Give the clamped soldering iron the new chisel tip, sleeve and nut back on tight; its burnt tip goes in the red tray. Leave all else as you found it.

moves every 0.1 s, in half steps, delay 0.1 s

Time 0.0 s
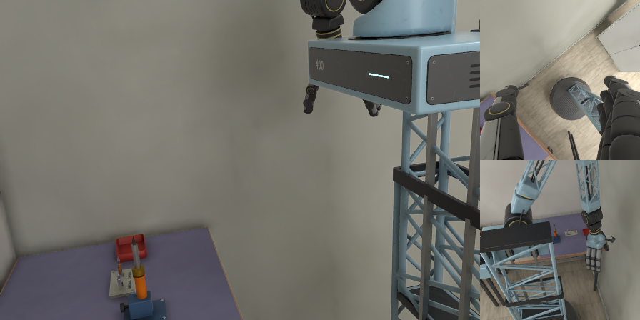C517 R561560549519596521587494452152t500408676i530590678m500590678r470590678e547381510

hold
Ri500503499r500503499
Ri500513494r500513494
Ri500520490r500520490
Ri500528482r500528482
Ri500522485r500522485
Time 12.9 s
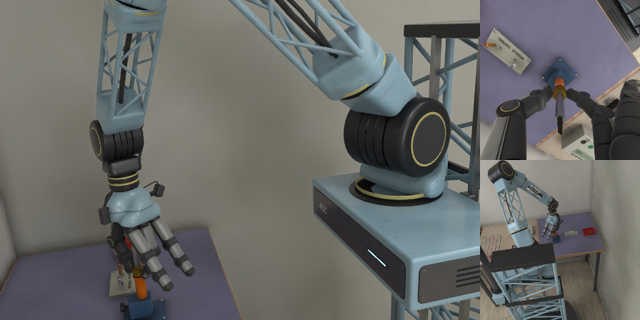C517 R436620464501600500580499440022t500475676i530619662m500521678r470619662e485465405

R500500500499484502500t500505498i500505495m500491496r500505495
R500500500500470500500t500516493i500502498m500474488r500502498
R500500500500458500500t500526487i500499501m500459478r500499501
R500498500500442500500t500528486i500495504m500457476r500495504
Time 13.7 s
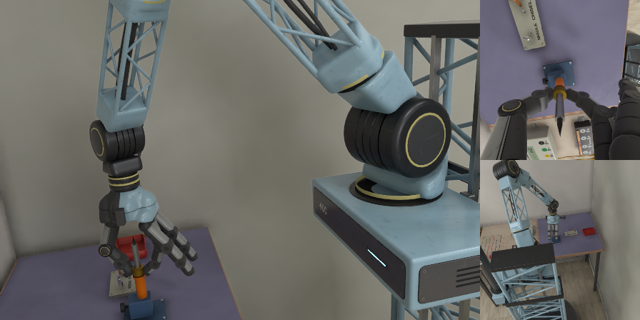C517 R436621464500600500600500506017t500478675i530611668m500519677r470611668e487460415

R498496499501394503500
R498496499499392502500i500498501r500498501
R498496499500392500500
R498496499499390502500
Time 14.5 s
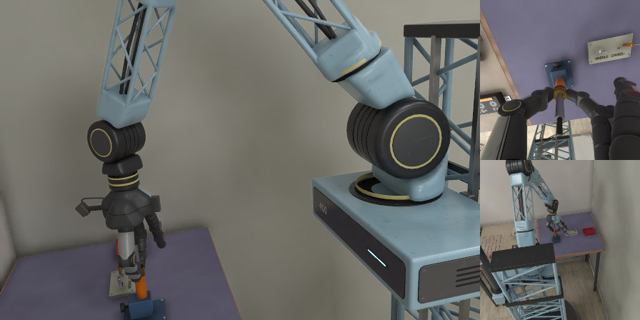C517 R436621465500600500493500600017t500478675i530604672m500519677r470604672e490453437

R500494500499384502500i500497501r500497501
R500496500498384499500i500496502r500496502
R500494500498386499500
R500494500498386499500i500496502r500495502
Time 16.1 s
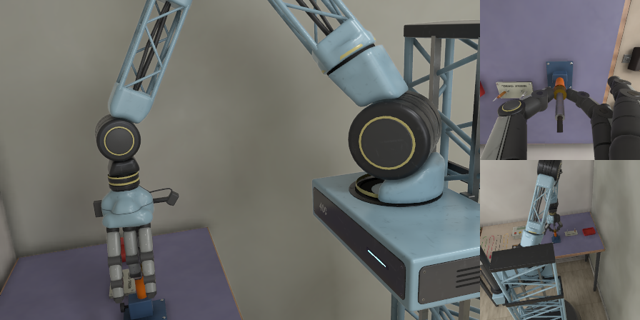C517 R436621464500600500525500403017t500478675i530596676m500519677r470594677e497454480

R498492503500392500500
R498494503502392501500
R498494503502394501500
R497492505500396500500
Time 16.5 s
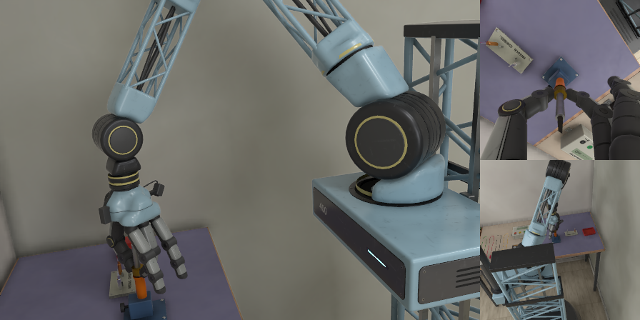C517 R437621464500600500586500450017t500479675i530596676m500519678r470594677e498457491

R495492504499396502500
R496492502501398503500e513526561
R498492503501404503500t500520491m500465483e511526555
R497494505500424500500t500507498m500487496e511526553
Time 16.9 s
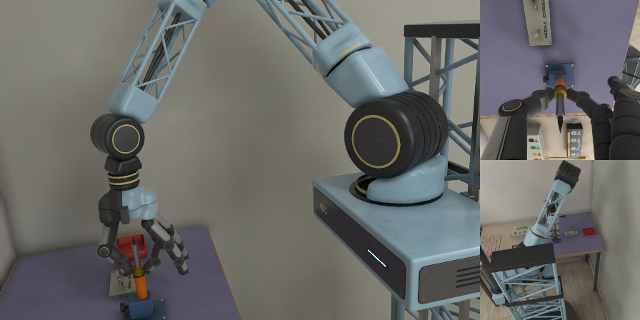C517 R437621464500600500598500521017t500479675i530596676m500520678r470594677e500463503

R497494505500448500500t500499500m500500501e511532555
R497494505501474503500m500501500
R498496503t500499499
R501500498500500500500
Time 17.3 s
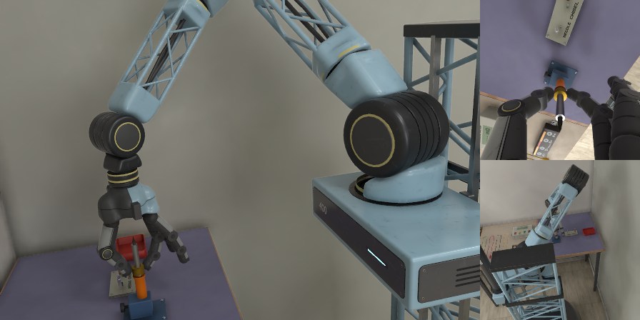C517 R436620465500600500585500552022t500477675i530596676m500522679r470594677e502468513

Rt500497500m500501499
Rt500496500m500502499
Rm500503499
Rt500499500i500502499r500502499
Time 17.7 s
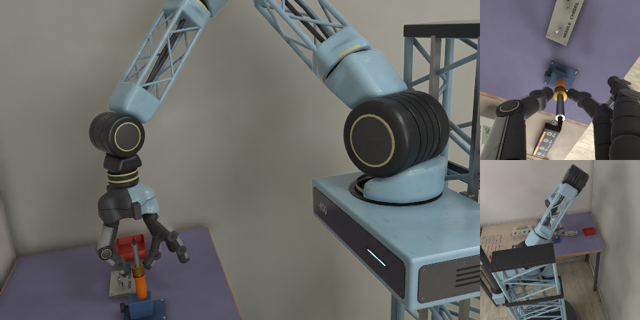C517 R436620465500600500585500552026t500475675i530596676m500524678r470594677e502468513

Rt500499501i500515492m500502500r500516492
R501500498t500499501i500517490r500523487
Ri500516490r500522486
Rt500499500i500513491r500514489
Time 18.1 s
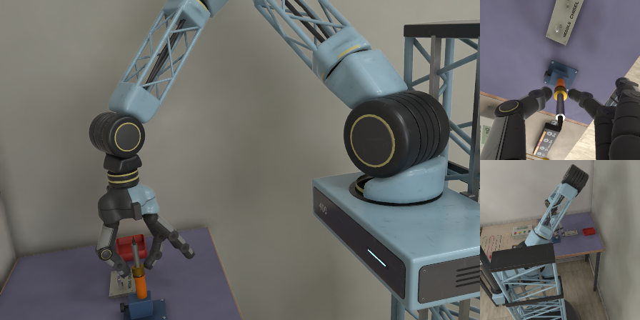C517 R436620464500600500585500552029t500473676i530609669m500526678r470612667e502468513

Rt500499500i500512490r500506495
Ri500509492r500505496
R503500499500512500500i500506495e502500501
R504502498500530500500r500505496
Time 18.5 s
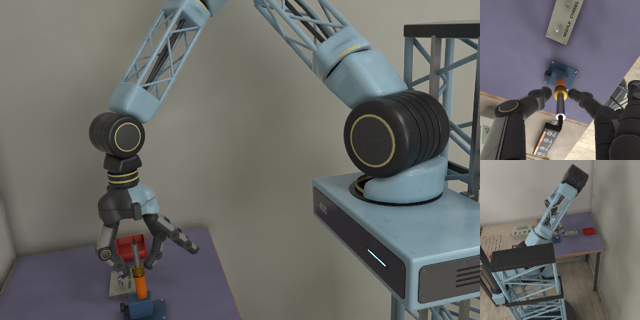C517 R436620464500600500586500551030t500472676i530622659m500526678r470620661e502468512

R502504497500554500500r500503497
R499502497500580500500
R499500497500596500500r500502498
R500498500498602499500r500504496
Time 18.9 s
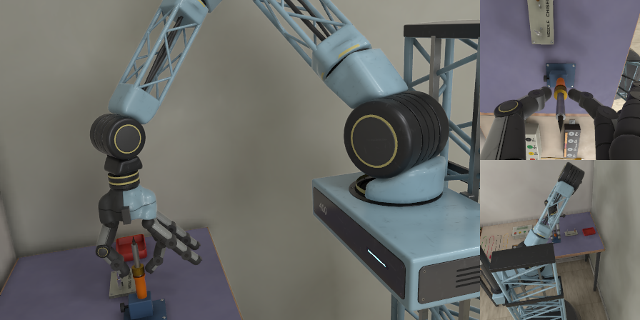C517 R436621464500600500600500508030t500472676i530625657m500526678r470622660e501465507

R502500501498604499500
R499500502500604500500
R500500500500606500500
R501498498500608500500
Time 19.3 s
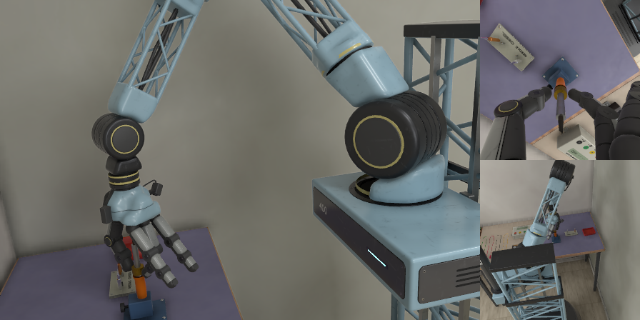C517 R436621464500600500579500438030t500472676i530625657m500526678r470622659e499459496

R502498501500608500500
R502500501500610500500
R500500500499610497500
R500500500499612497500
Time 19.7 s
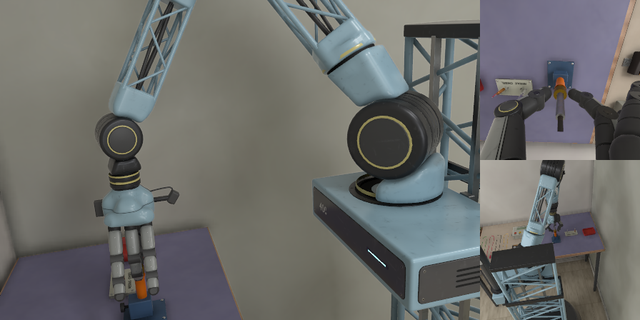C517 R436621464500600500511500401030t500472676i530625657m500526678r470622659e498455484

R502500501500612500500
R503500499500614500500
R503498499500614500500
R500498500500614500500
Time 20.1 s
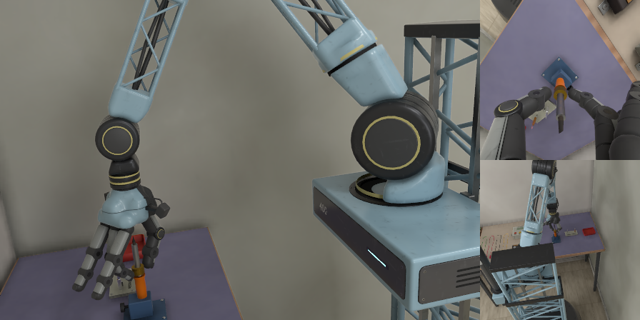C517 R437620464500600500434500424030t500472676i530625657m500526678r470622659e496452473

R501500498501614498500e491494455
R501500498501616498500
R501502498500616500500
R501500498500616500500
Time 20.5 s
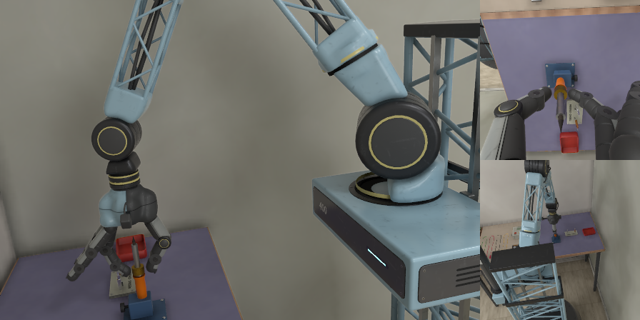C517 R437620464500600500400500498030t500472676i530625657m500526678r470622659e495451463

R503500499500616500500
R500500500500616500500
R501500498500616500500
R499500497501616498500
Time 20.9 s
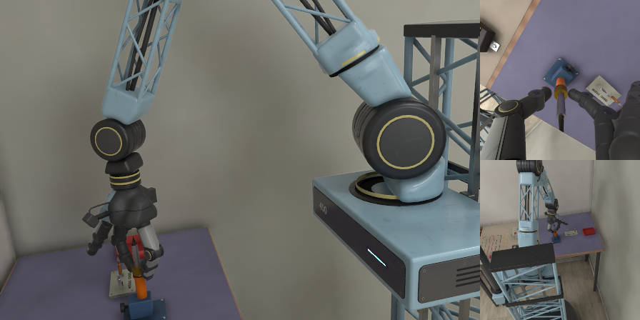C517 R437620464500600500432500574030t500472676i530625657m500526678r470622659e493451452

R501500498501616498500
R498500499500616500500
R500500500500614500500
R500500500501614498500
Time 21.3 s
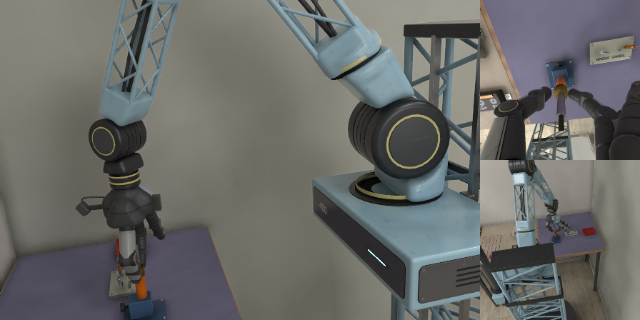C517 R437620464500600500510500599030t500472676i530625657m500526678r470622659e492452441

R498500499501612498500
R498500499501612498500
R500502500501610498500
R500502500501610498500
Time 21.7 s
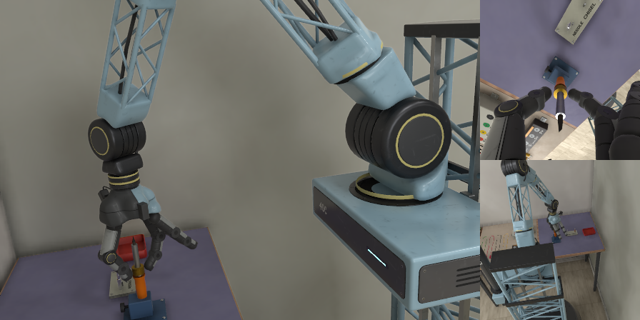C517 R437620464500600499579500561030t500472676i530625657m500526678r470622659e490454430

R500500500501608498500
R500500500502608501500
R499500502502606501500e493520449
R500502500501604498500
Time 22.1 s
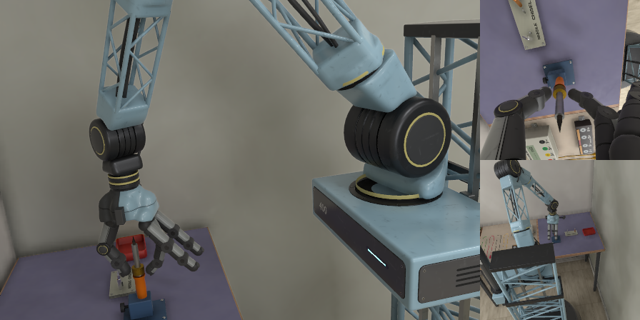C517 R436620464500600500599500487030t500472676i530625657m500526678r470622659e488458418

R499500502499590497500t500503500m500497500r500503497
R502502501501568498500t500505500m500495500e492530447
R502500501500540500500e493528452
R500500500500516500500t500503499m500496499r500503497
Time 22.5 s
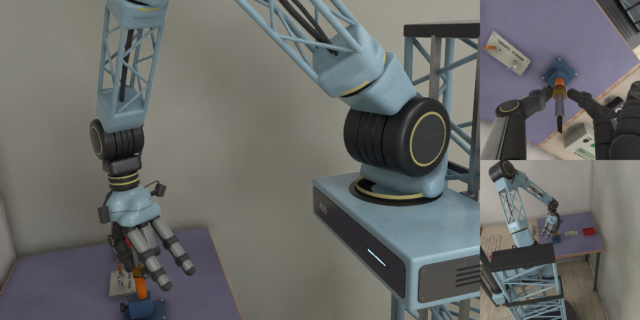C517 R436620464500600500575500434025t500474676i530625657m500523678r470621660e486463408

R500500500t500511496i500497502m500484494r500501499
Rt500520492i500494505m500472487r500497502
Rt500521491i500492506m500469485r500494505
R500500500500488500500i500492506r500493505
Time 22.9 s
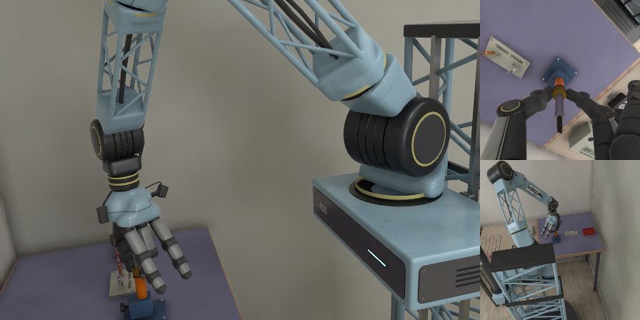C517 R436620464500600500573500431019t500476675i530621660m500519677r470617664e485466404

R502498501500470500500t500522491i500492506r500495504
R502498501500444500500t500521492i500492505m500471487r500496503
R502498501499418502500i500492505r500494504
R502498501499402502500i500492505r500497502
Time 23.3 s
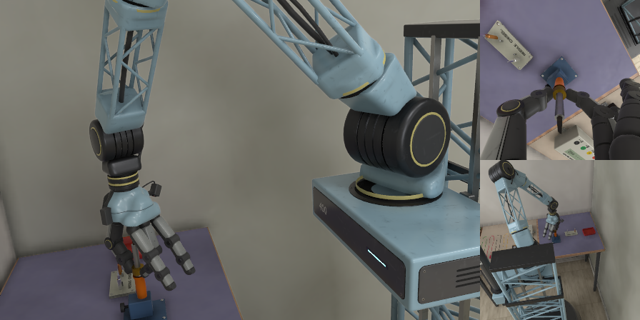C517 R436620464500600500589500455018t500477675i530611668m500519677r470611668e486464407

R500498500499396502500t500520492i500492505m500472487
R501498498502394501500t500519493i500492505m500473488r500499501
R501498498501392503500t500518493i500491504m500474488r500498501
R501498498499392502500i500493503m500475489
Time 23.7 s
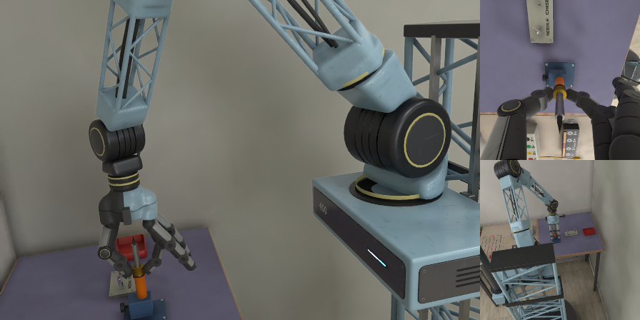C517 R436620464500600500596500528018t500477675i530601673m500519677r470608671e488458418

R500498500498390499500t500516494i500495502
R500498500500388500500m500476490r500498501
R501498498499388502500r500497502
R501498498499388502500t500515494i500499501m500477490r500497502
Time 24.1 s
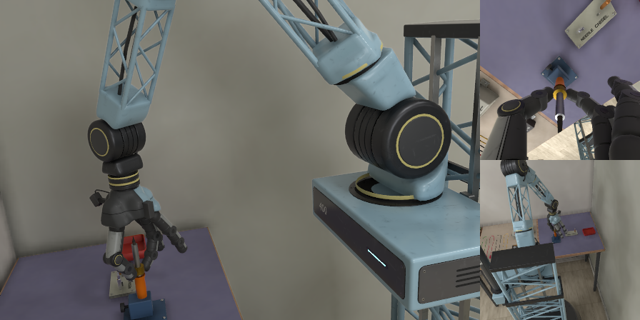C517 R437620464500600501547499588018t500478675i530595676m500519677r470605672e490455429

R501498498499388502500m500477490
R501498498497386501500t500514495m500478491r500499500
R501498498498384499500t500513495r500501499
R501498498500384500500r500500499
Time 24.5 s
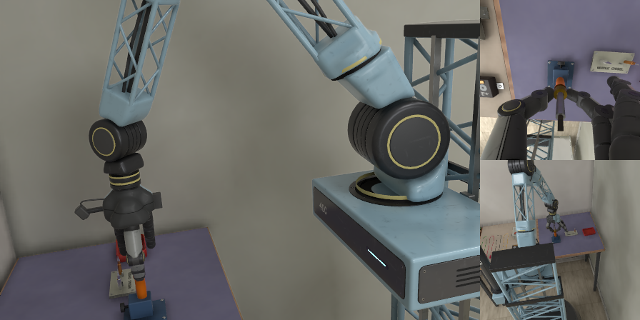C517 R437620464500600500468500595019t500478675i530595676m500520677r470602674e492452440

R501498498500384500500m500478491r500498501
R503498499498384499500r500496502
R501498498498384499500r500495502
R501498498498382499500
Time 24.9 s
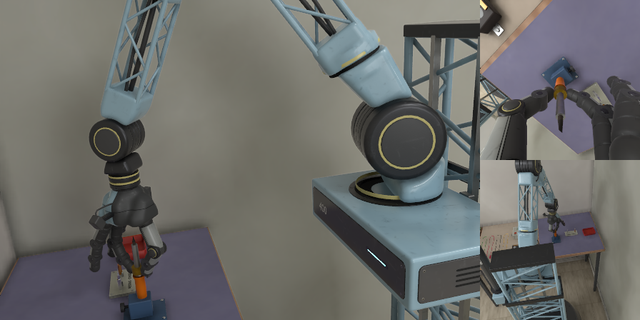C517 R436620465500600501408500539019t500478675i530595676m500520677r470600674e493451450

R503498499498382499500
R503498499498384499500r500497501
R503498499500384500500
R503498499500384500500
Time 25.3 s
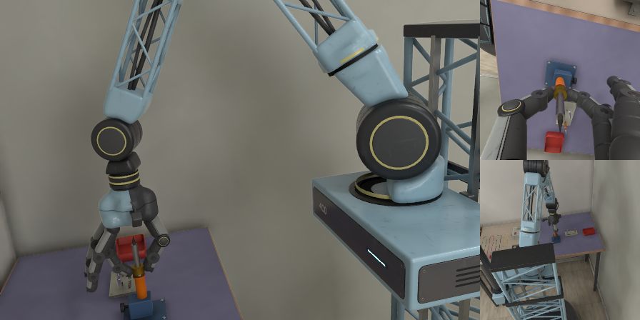C517 R436620464500600500410500457019t500478675i530595676m500520677r470596676e495451461

R502498501500384500500
R502498501498386499500e509508563
R502498501501386498500
R502498501500386500500
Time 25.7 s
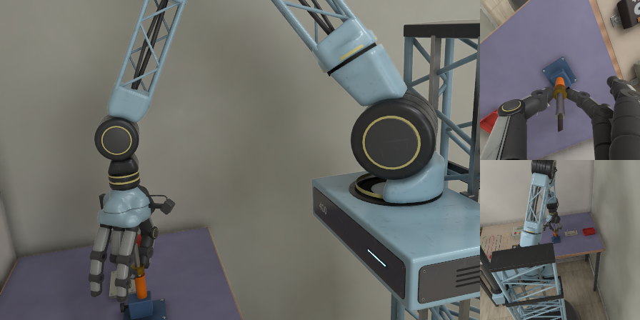C517 R436620464500600500472500404019t500478675i530595676m500520677r470595676e496452472

R502496501500388500500t500512496
R502496501500388500500
R500498500500390500500
R500498500502390501500m500480492
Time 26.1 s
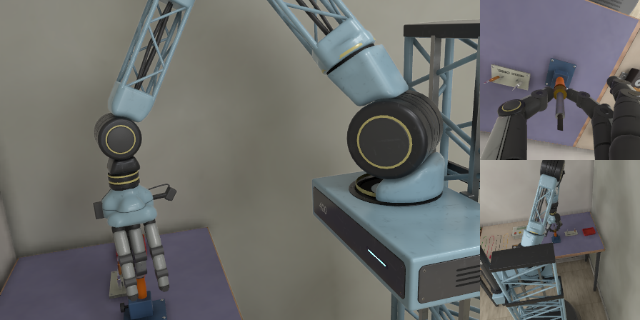C517 R436620464500600500551500414019t500478675i530595676m500520677r470595676e498455483

R501498503502392501500t500511496m500481492
R501496503500394500500m500482493e510524562
R499498502500394500500t500510496
R499498502500396500500m500483493
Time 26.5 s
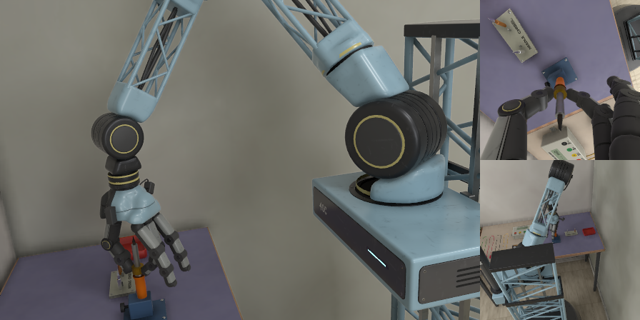C517 R436620464500600500597500474019t500478675i530595676m500520678r470595676e499459495

R500496500502396501500
R499498502502410501500t500505498m500491497
R499498502500436500500t500499500m500499500e509526547
R499498502500462500500m500501500e508524542
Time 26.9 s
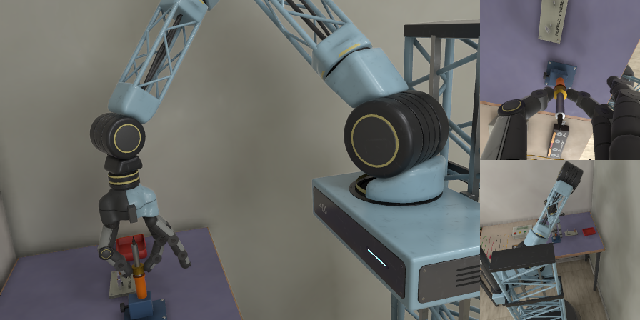C517 R437620464500600500591500541020t500477675i530595676m500521678r470595676e500464506

R499498502t500499500
Rt500499500
Rt500499500m500501500
Rt500497500m500503500
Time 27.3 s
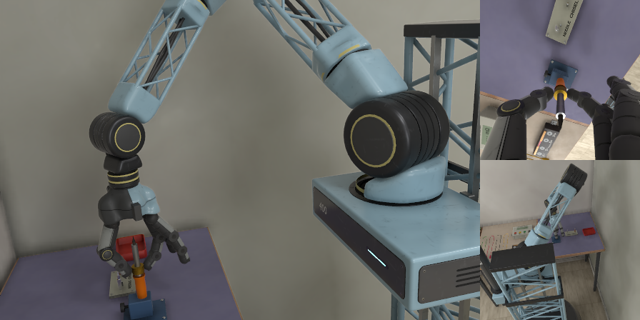C517 R436620464500600500586500552024t500476676i530595676m500523678r470595676e501467511

Rm500503499
Ri500504498r500504498
R500500500500510500500t500498500i500516491m500501500r500515492
R502500501500530500500i500519489r500517491
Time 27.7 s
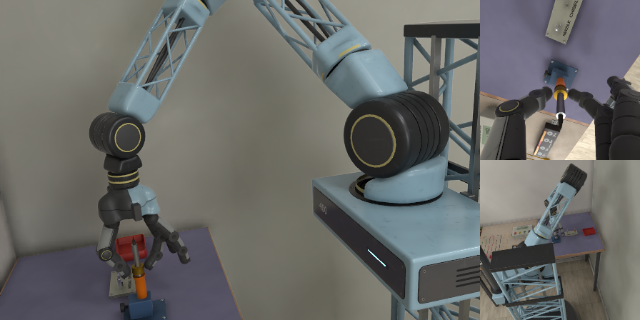C517 R436620464500600500586500551029t500473676i530596676m500526677r470596675e501467511

R500500500500556500500i500519488r500520487
R500500500498582499500i500515490r500517488
R500500500498596499500i500511491
R500500500500602500500i500507494r500507494
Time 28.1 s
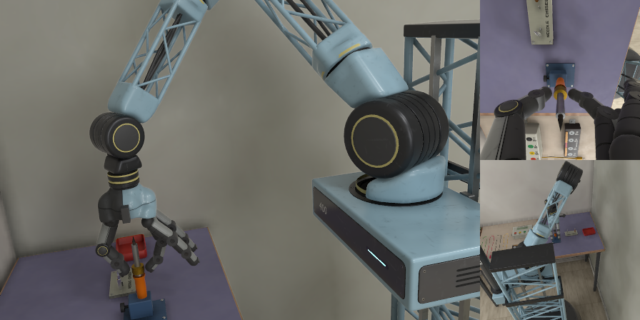C517 R436620464500600500600500507030t500472676i530619662m500526678r470620661e501464505

R500498500500604500500r500503497
R500498500500606500500i500502498
R502500501500608500500
R500500500500608500500
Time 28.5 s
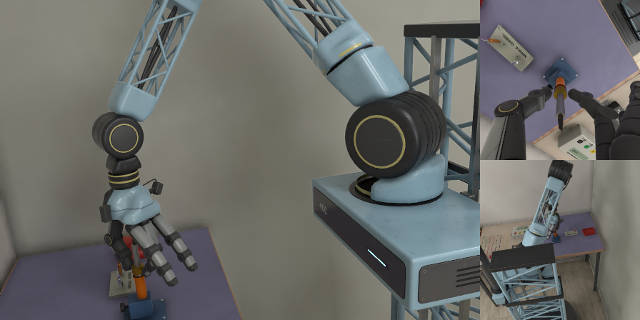C517 R436620464500600500577500437030t500472676i530624657m500526678r470624657e499458494

R500500500500608500500
R499500502500610500500
R502500501498612499500
R503498499499612497500
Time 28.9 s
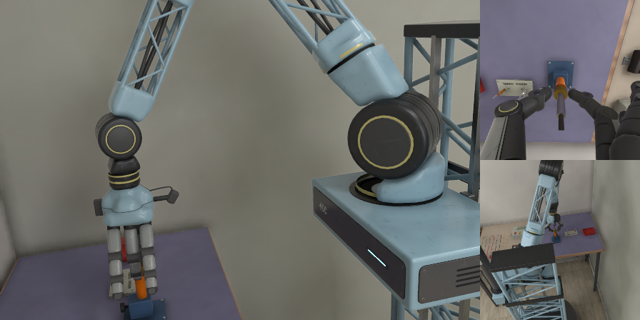C517 R436620464500600500509500400030t500472676i530624657m500526678r470624657e498454482

R502500501501612498500
R500500500500614500500
R501500498500614500500e494492455
R503498499500616500500
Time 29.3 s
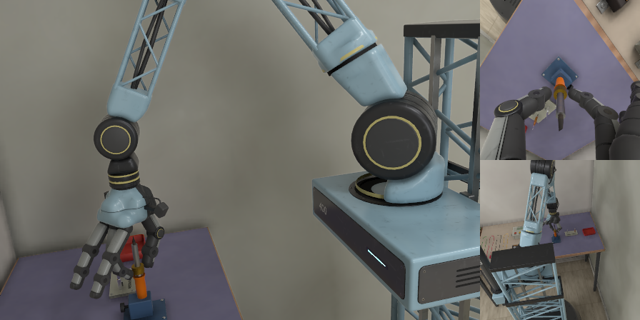C517 R436620464500600500433500426030t500472676i530624657m500526678r470624657e496452471

R503500499501616498500
R501500498501616498500
R501500498500616500500
R501500498500616500500
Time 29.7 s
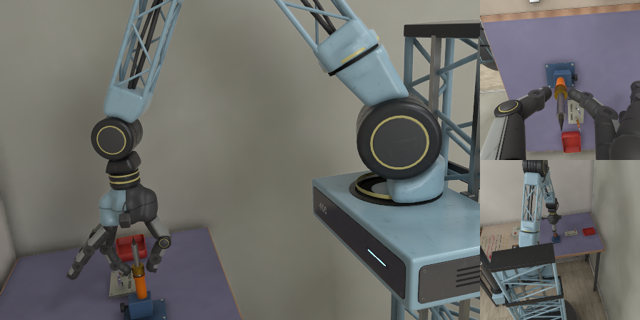C517 R437620464500600500400500501030t500472676i530624657m500526678r470624657e495451461

R501500498500616500500
R501500498501616498500
R501500498501616498500
R501500498500616500500
